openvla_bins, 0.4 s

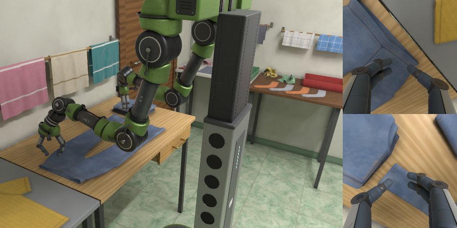R -287 -47 1861, -4 91 41, 33 40 -86, 30, tips 0 -24 144, 12 24 146, -12 24 146. L -535 173 1374, -4 91 41, -97 6 -23, 31, tips 0 24 145, 12 -24 146, -12 -24 146. Base. Camera 1631, 5 -91 -41

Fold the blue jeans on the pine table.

93 144 148 130 86 109 73 128 128 128 128 128 128 128 128 128 114 129 169 127 160 142 74 128 128 128 128 128 128 128 128 128 128 128 128
